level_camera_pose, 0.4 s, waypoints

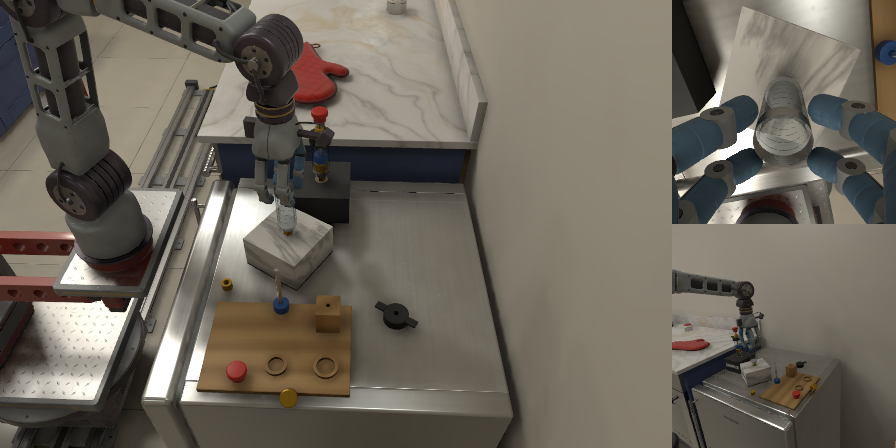R -91 571 661, 0 100 0, -24 0 -97, 28, tips 19 -22 146, 18 22 146, -18 22 146, -18 -22 146. Base. Camera 746, 0 70 71, 100 0 0
R477643415500600500476500403028t500500500i500500500m500500500r500500500 B500500500

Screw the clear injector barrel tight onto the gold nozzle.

R477643415500600500560500420029t500499500r500499500
